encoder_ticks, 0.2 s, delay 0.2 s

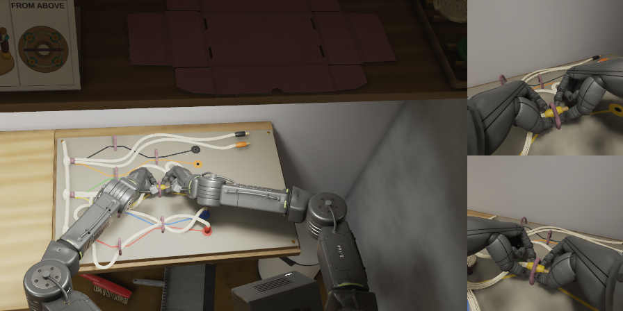R joints 79 19 -95 81 41 -44 106, 639 50 21, 11 57 -82, 98 -19 0, 5, tips 13 26 105, 13 50 105, 6 37 56, -8 34 50, -18 34 46. L joints 78 36 -92 80 76 -31 55, 643 75 20, -4 -54 -84, -100 9 0, 5, tips 12 -26 104, 13 -50 106, 5 -37 57, -8 -35 50, -18 -34 46. Torso joints 689. Base. Camera -134 275 1385, 50 -27 -82, -28 -95 14
2941,2265,972,2964,2511,1546,3252,5,13,26,105,13,50,105,6,37,56,-8,34,50,-18,34,46,2939,2461,996,2959,2912,1690,2671,5,12,-26,104,13,-50,106,5,-37,57,-8,-35,50,-18,-34,46,689,0,0,2048

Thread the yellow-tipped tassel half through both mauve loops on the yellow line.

2941,2265,972,2964,2511,1546,3252,0,13,32,103,14,44,104,6,37,56,-8,34,50,-18,34,46,2939,2462,996,2962,2911,1690,2672,6,12,-25,104,13,-51,106,5,-37,56,-8,-35,50,-17,-34,46,689,0,0,2048
